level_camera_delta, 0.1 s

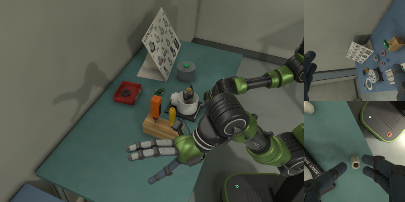R 299 1030 940, 6 100 -6, 66 -9 -74, 25, tips 0 -21 145, 12 21 146, -12 21 146. L -18 576 360, -92 32 -23, 31 95 8, 126, tips 0 75 145, 12 -74 147, -12 -74 147. Base. Camera 1888, 0 70 72, 100 0 0

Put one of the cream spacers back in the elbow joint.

R500512499500501501499t500499500i500500501m500500501 L500500500500500500500 B500500500
